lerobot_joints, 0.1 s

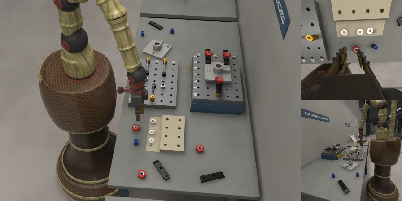R joints 31 2 42 117 3 20 -35, 346 -186 100, 0 2 -100, 0 -100 -2, 35. Torso joints 269. Base. Camera 494 -1280 1427, -5 67 -74, 100 8 0
{"j1.pos": 31.5, "j2.pos": 2.0, "j3.pos": 41.9, "j4.pos": 117.1, "j5.pos": 3.5, "j6.pos": 19.5, "j7.pos": -34.5, "grip.pos": 27, "t1.pos": 269.3, "forward.pos": 0.0, "left.pos": 0.0, "turn_left.pos": 0.0}

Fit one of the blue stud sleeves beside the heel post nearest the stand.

{"j1.pos": 38.1, "j2.pos": 6.1, "j3.pos": 41.5, "j4.pos": 112.4, "j5.pos": 0.5, "j6.pos": 20.3, "j7.pos": -38.3, "grip.pos": 27, "t1.pos": 269.3, "forward.pos": 0.1, "left.pos": -0.2, "turn_left.pos": 0.0}
